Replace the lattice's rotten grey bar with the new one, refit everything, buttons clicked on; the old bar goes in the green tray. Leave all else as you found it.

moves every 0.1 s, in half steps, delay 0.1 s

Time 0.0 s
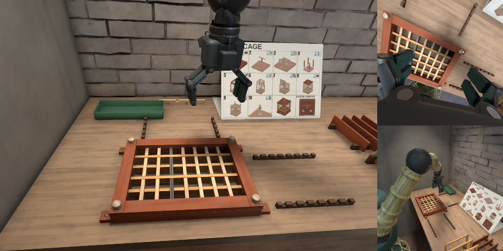C535 R518562368500600500598500521112e617463313

hold
R510492510500504500500
R527480527500512500500
R536474536500518500500
R534476536500518500500
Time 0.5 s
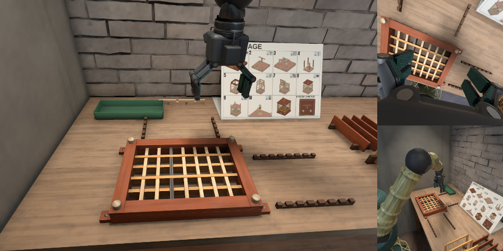C535 R523559373500600500599500513112e619463311

R523482525500512500500
R510492510
hold
hold
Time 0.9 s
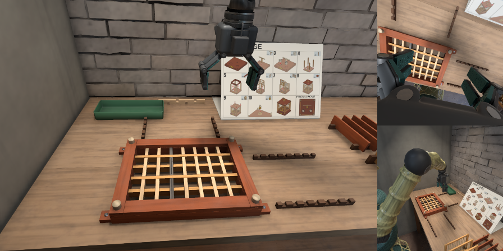C535 R526556376500600500600500508112e620462311

hold
hold
R510524502500500500460e510510510
R520552507500500500460e513516519
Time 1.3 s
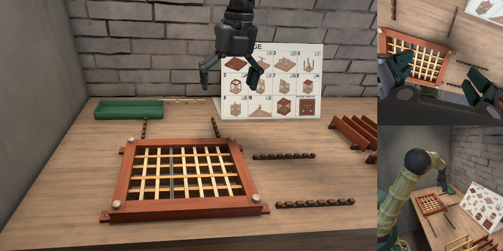C535 R527558376500600500600500508111e621463311

R532578511500500500460e515520525
R536588512500500500460e515522527
R532588509500500500461e509522528
R526580509e503520526
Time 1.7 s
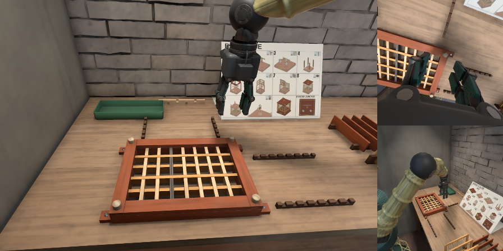C535 R534576379500600500600500508036e624468317

R518572505e497518524
R512564503e493518522
R506556500e489516522
R502546502e489512518
